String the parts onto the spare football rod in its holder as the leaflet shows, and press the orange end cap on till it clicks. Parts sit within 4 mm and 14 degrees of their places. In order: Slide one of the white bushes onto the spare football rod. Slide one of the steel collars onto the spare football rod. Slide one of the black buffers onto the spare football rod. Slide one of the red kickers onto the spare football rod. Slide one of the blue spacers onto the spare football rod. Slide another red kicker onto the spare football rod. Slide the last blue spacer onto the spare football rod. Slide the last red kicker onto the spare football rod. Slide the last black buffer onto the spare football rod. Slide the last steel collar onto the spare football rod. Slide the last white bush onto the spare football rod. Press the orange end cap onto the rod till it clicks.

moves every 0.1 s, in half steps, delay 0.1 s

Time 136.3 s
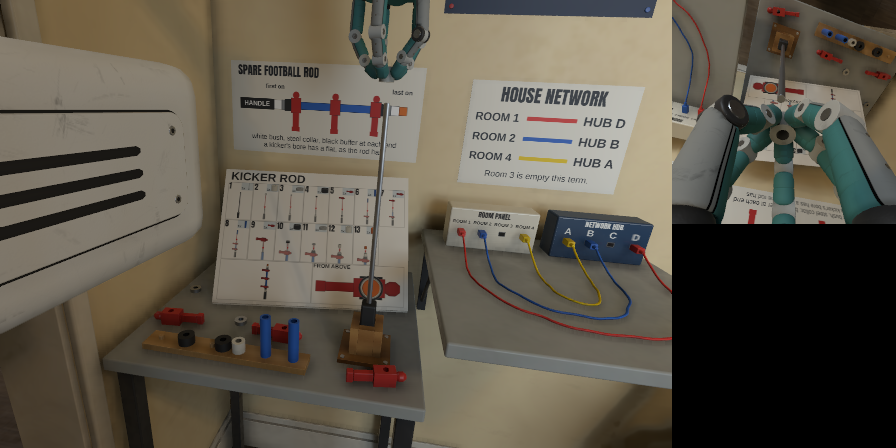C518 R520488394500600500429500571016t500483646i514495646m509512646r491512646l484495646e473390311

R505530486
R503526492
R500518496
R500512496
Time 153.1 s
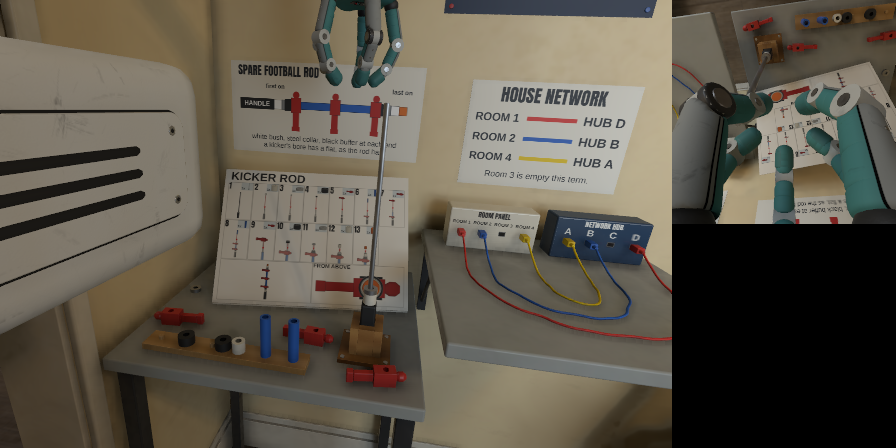C518 R502493393501600500465500594042t500471647i528491647m517524647r483524647l472491647e466388307

R431572493
R437578493
R441580493
R443582490500498502500
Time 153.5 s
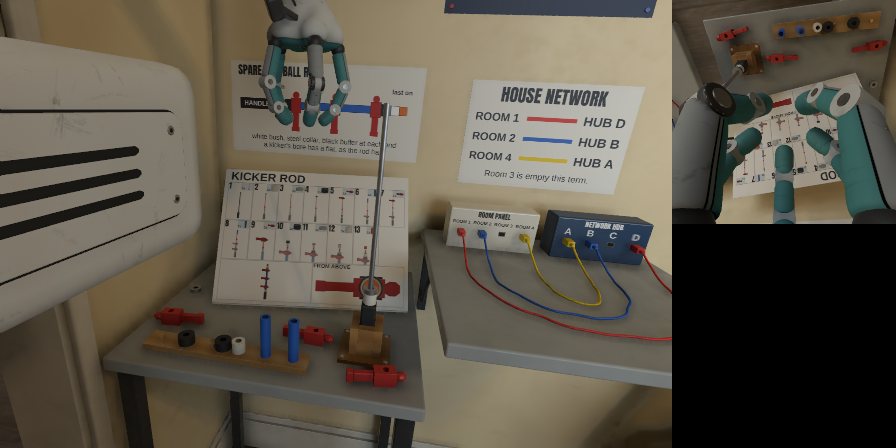C518 R487509392500600499465501594042t500471647i528491647m517524647r483524647l472491647e464389312

R445584490
R445584492502498500500
R447584492
R447584492
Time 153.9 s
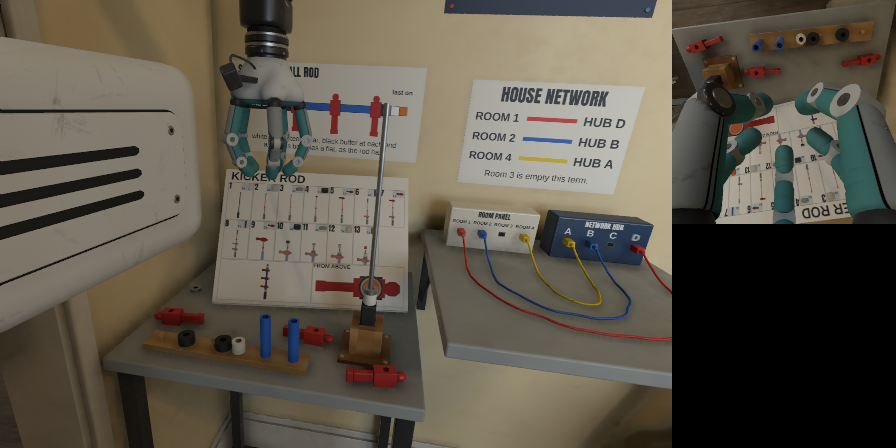C518 R474529391501600499463501593042t500471647i528491647m517524647r483524647l472491647e462394322

R447584492
R447584492
R447584492
R447584492
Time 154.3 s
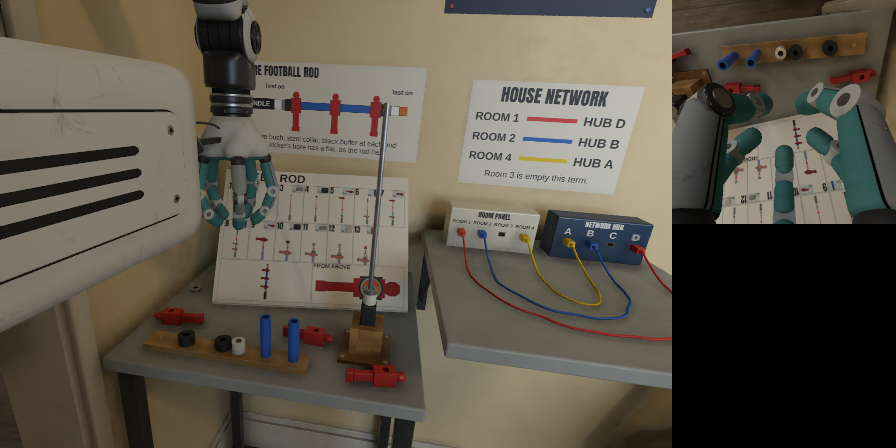C518 R462548390501600499463501593042t500471647i528491647m517524647r483524647l472491647e457402335

R447584494
R447584494
R447582492
R451576492
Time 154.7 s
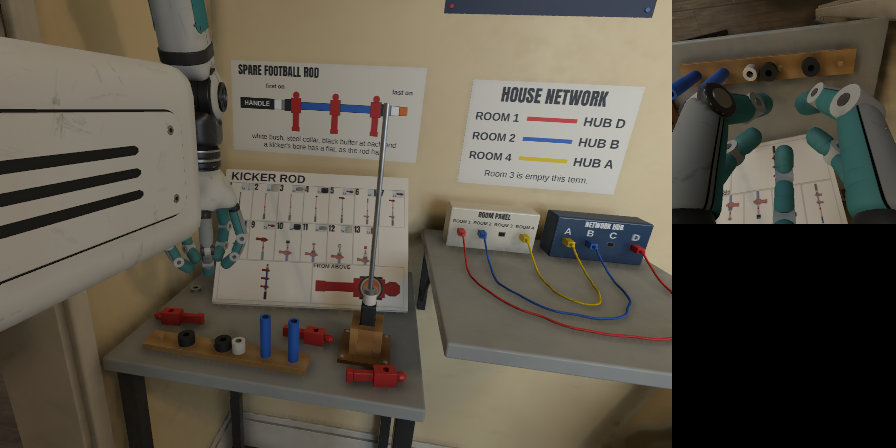C518 R450568389501600499463501593042t500471647i528491647m517524647r483524647l472491647e450414347

R461558493
R476538496
R490518495
R498504496
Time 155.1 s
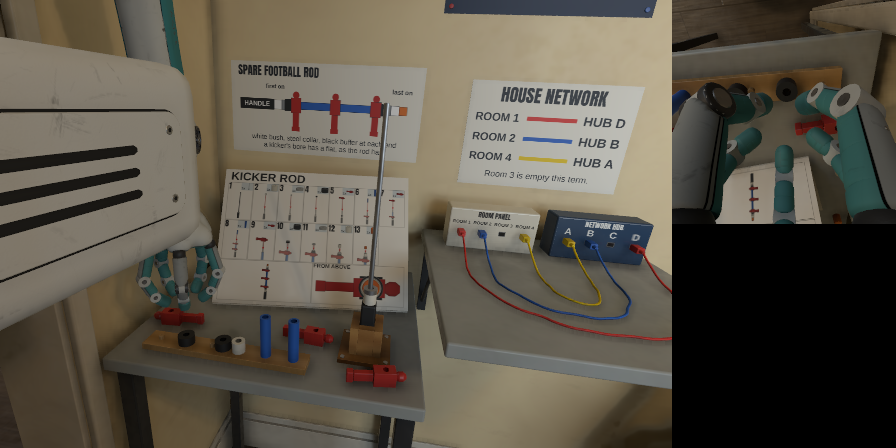C518 R442580388501600500463501593042t500471647i528491647m517524647r483524647l472491647e446422352

hold
hold
R502514500
R502534500
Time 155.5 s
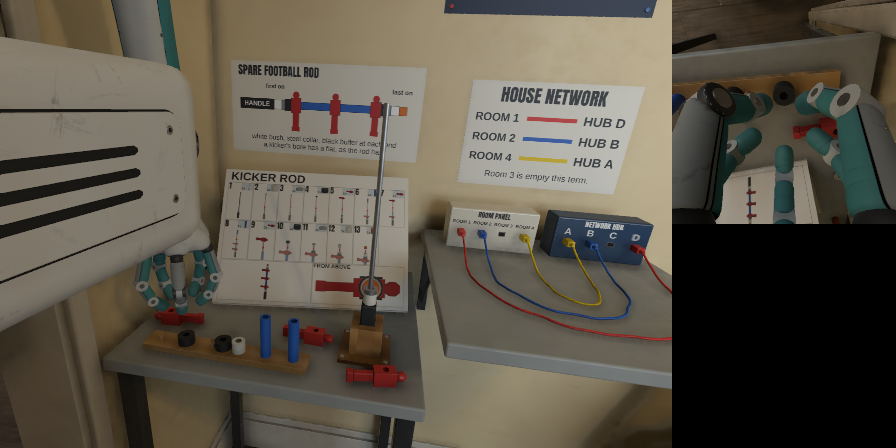C518 R442581388500600500463500593042t500471647i528491647m517524647r483524647l472491647e446423353

R502550498
R502556498
R502548498
R502534498
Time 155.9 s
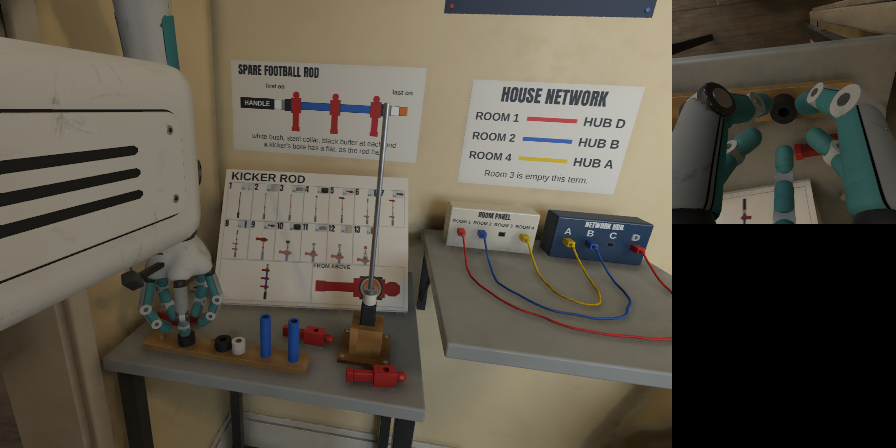C518 R442593388500600500463501593042t500471647i528491647m517524647r483524647l472491647e445433358

R500524498
R500520498
R502512496
hold
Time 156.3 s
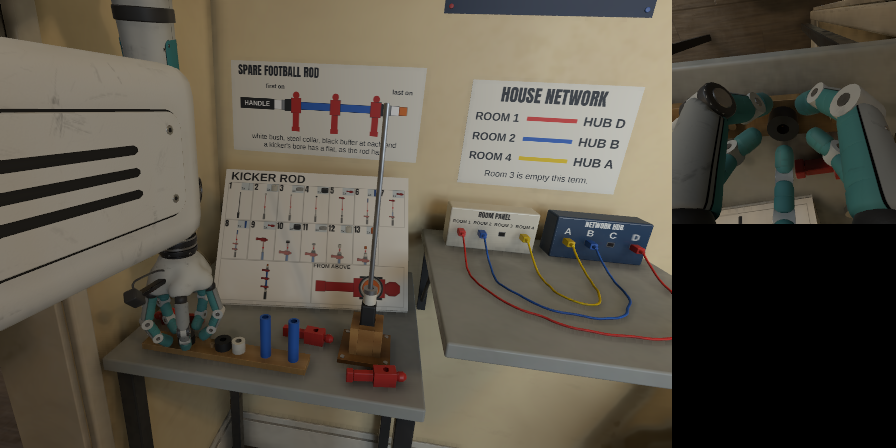C518 R442598388500600500463500593042t500471647i528491647m517524647r483524647l472491647e445437360

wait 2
Rt500502500i498501500m499499500r501498500l502500500
Rt500506500i495502500m497496500r503495500l505501500
hold
Rt500506500i495502500m497496500r504495500l505502500
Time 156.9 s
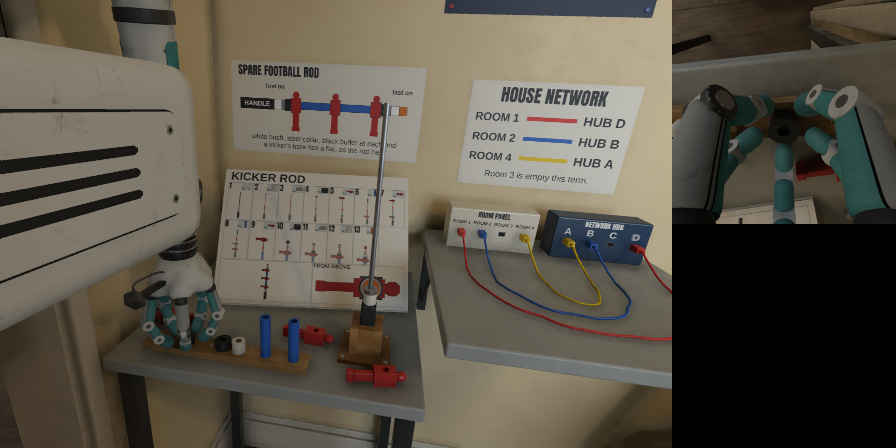C518 R442598388500600500463500593035t500475647i525492647m515521647r485521647l475492647e445437360

Rt500506500i495502500m497496500r504495500l505502500
Rt500506500i495502500m497496500r504495500l505502500
Rt500506500i495502500m497496500r504495500l505502500
Ri494502500m497496500r501498499l505502500
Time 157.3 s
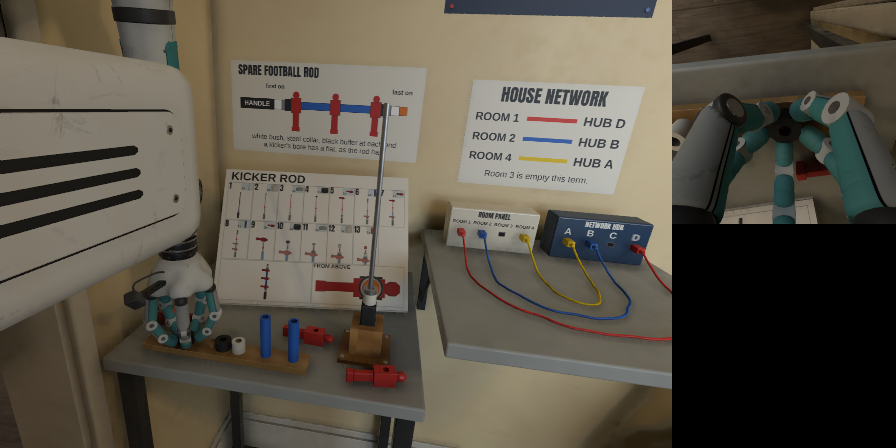C518 R442598388500600500463500593024t500481647i520494647m512517647r488517648l481494647e445437360

Rt500500499i499500500m500499500l505502500
Rt500505497i495502497m497496497r504494496l504501497
Rt500509495i489503493m494491494r508488493l510503494
Rt500513494i483505491m490487491r511485491l514504491
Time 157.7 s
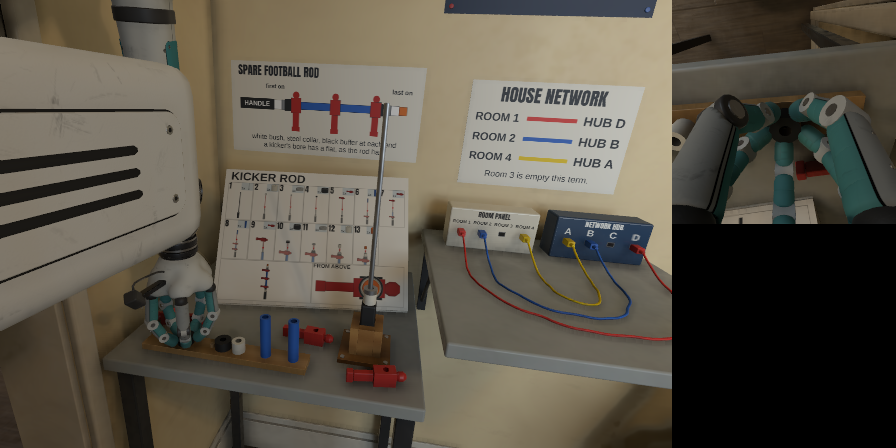C518 R442598388500600500463500593022t500482647i519494647m512516647r488516647l482494647e445437360

R500494500i484505491m490487492r511485491l515504492
R500476498t500512494
R504454498m491487492r512486491
R514432501
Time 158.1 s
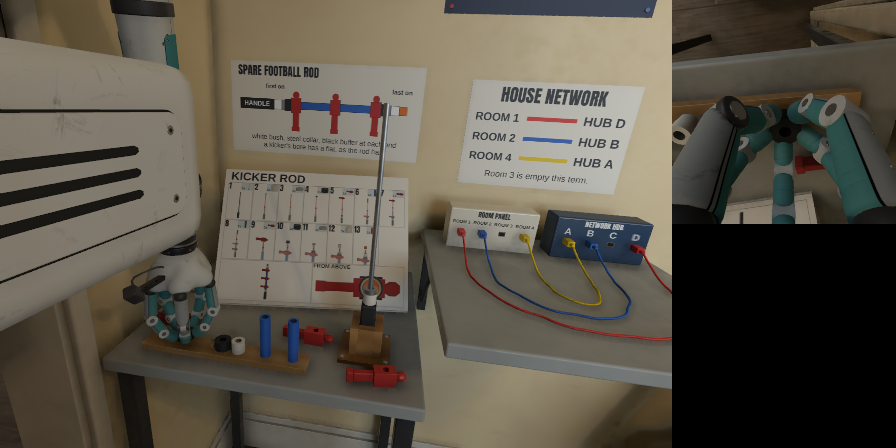C518 R442591388500600500463500593021t500483647i518494647m511516646r489515647l483495646e446433358

R526416504
R539408505
R549406508
R555408510
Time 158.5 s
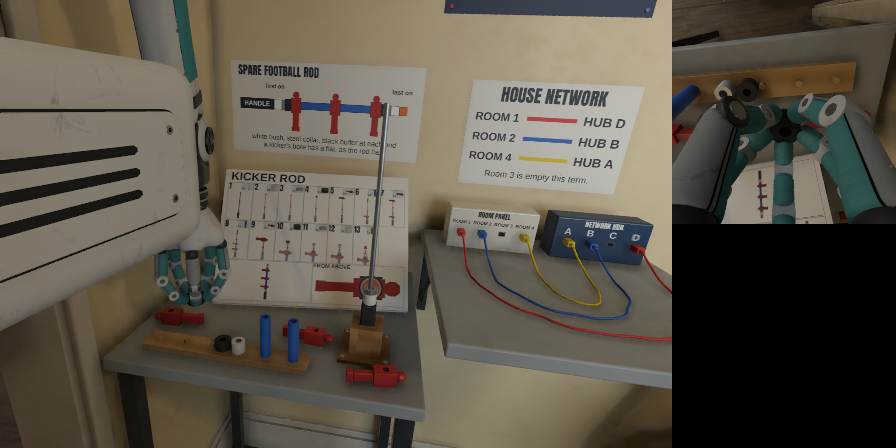C518 R450573390500600500463500593021t500483647i518494647m511516646r489515647l483495646e452417349

R557410508
R559410507
R559410507
R559412509
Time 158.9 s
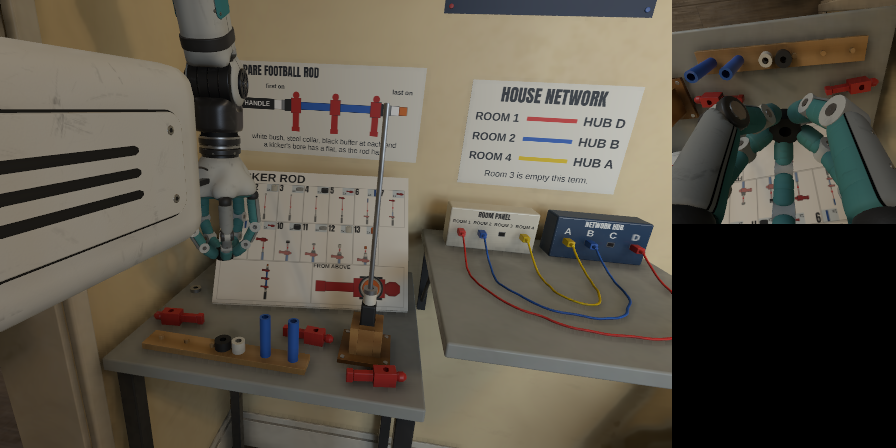C518 R463553392500600500463500593021t500483647i518494647m511516646r489515647l483495646e459404337

R561412509
R561412507
R561412507i485507492l515503492
R561412507
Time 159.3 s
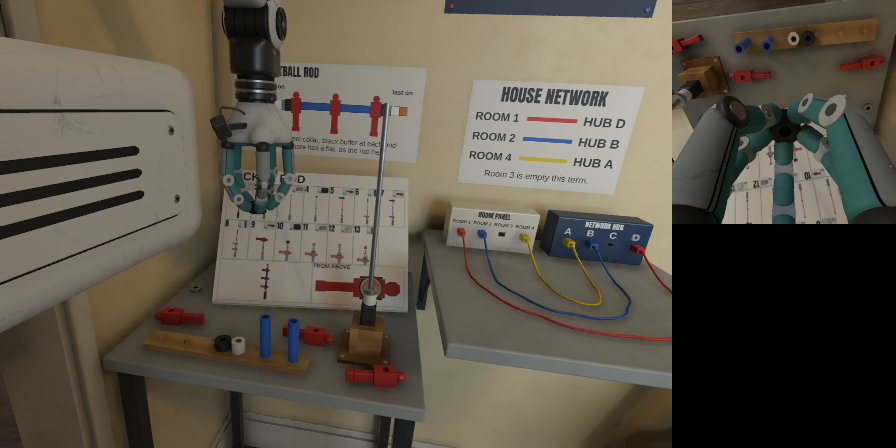C518 R476534394500600500463500593021t500483647i518494647m511516646r489515647l483495646e464396326

R561412507
R563414507
R565414507
R567416505
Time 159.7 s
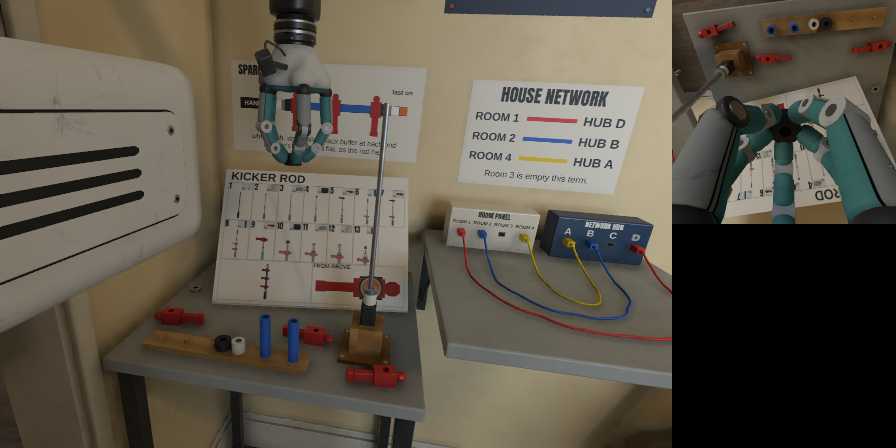C518 R490514396500600500463500593021t500483647i518494647m511516646r489515647l483495646e466392317

R568418503
R572420500
R576424498i484506491r513487491
R580430494
